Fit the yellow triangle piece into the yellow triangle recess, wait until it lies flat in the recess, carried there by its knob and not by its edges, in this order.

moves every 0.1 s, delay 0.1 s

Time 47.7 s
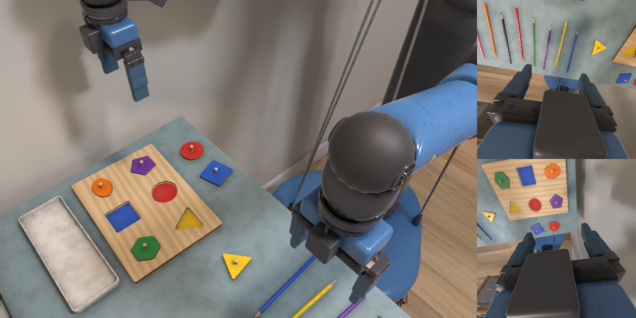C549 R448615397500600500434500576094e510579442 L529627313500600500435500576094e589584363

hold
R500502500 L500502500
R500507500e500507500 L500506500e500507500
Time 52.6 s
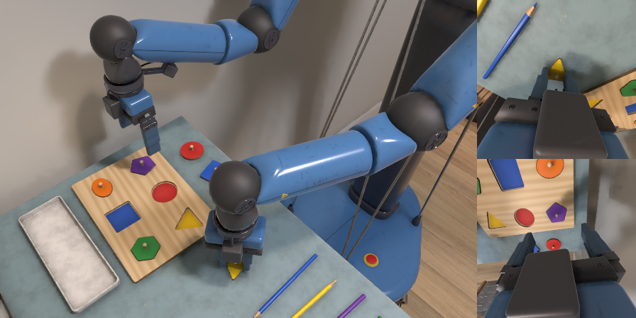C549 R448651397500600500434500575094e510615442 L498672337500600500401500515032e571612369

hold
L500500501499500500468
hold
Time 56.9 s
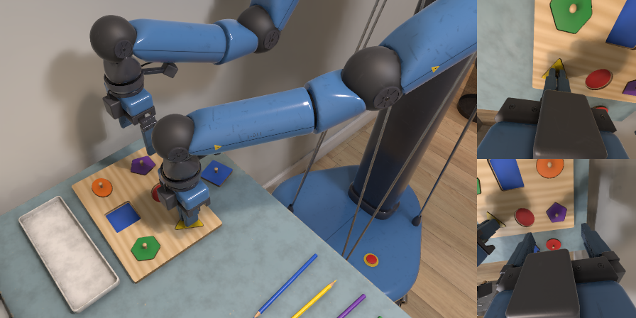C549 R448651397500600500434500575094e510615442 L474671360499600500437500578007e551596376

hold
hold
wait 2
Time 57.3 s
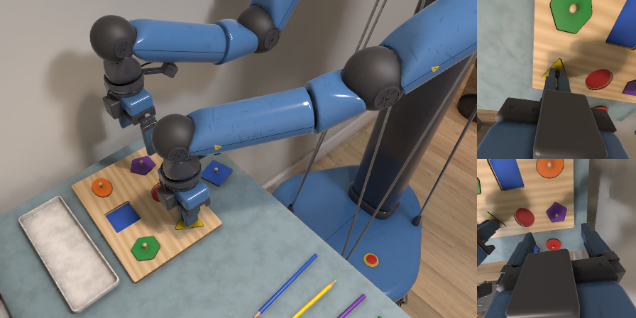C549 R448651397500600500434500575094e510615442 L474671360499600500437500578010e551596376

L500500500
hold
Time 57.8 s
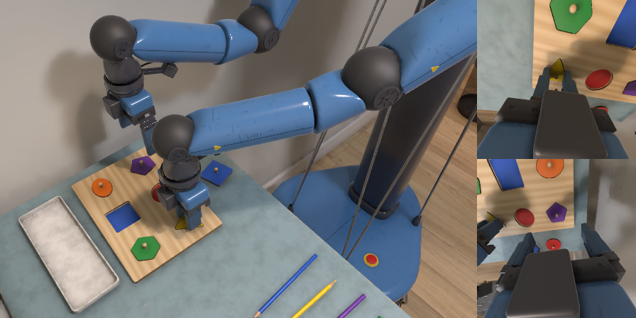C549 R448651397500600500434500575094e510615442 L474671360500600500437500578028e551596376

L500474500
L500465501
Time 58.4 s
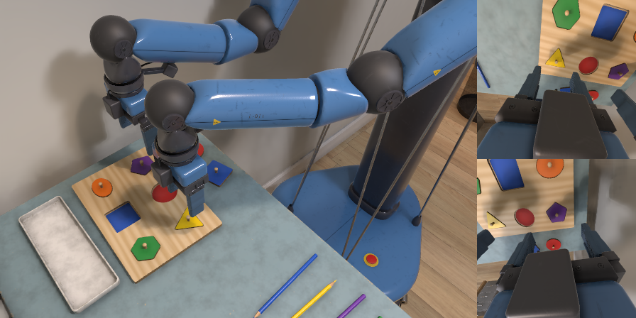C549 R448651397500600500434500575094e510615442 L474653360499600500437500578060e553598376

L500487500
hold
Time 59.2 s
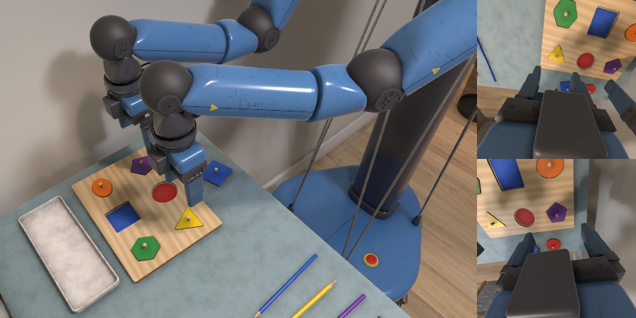C549 R448651397500600500434500575094e510615442 L474646360500600500437500578060e552597376

hold
hold
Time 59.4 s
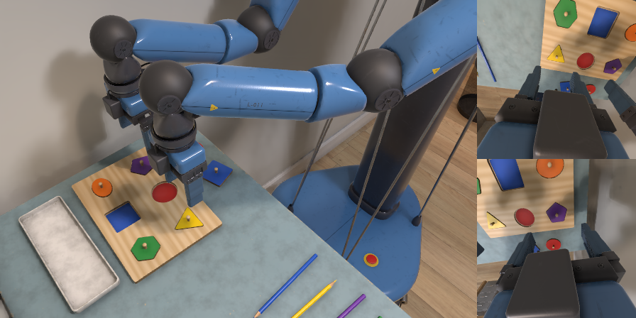C549 R448651397500600500434500575094e510615442 L474646360500600500437500578060e552597376

hold
hold
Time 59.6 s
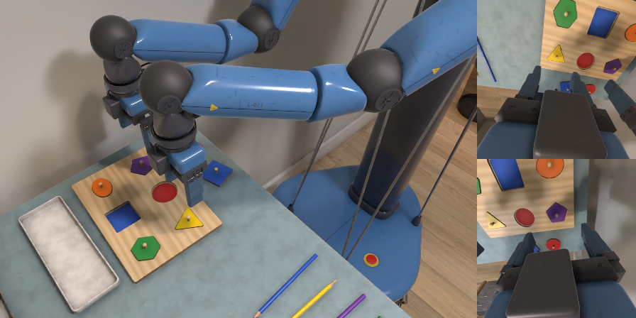C549 R448651397500600500434500575094e510615442 L474646360500600500437500578060e552597376

hold
hold
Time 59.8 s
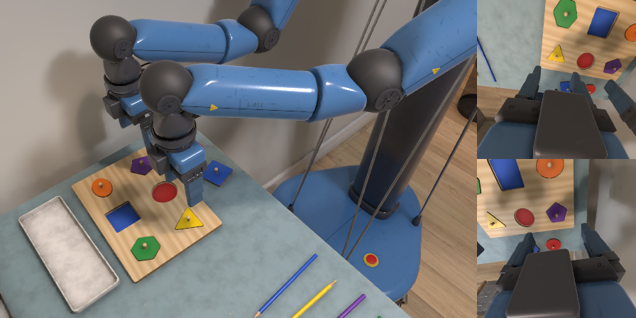C549 R448651397500600500434500575094e510615442 L474646360500600500437500578060e552597376

hold
hold
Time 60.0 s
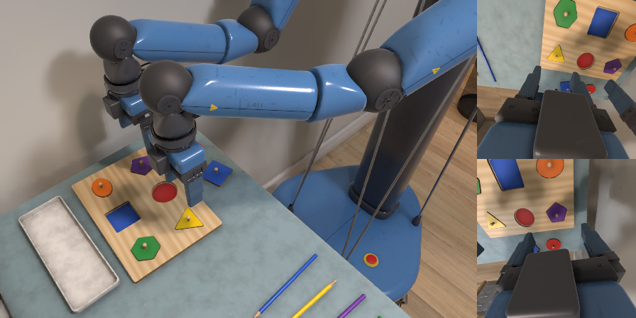C549 R448651397500600500434500575094e510615442 L474646360500600500437500578060e552597376

hold
hold
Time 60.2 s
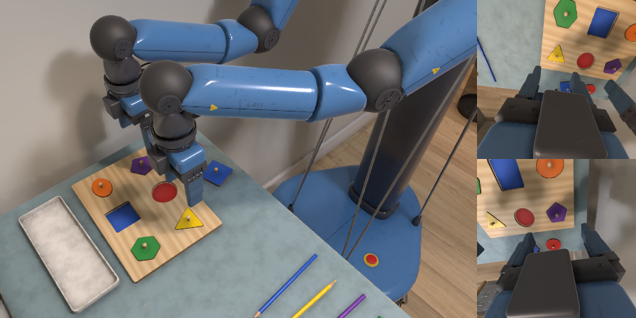C549 R448651397500600500434500575094e510615442 L474646360500600500437500578060e552597376

done
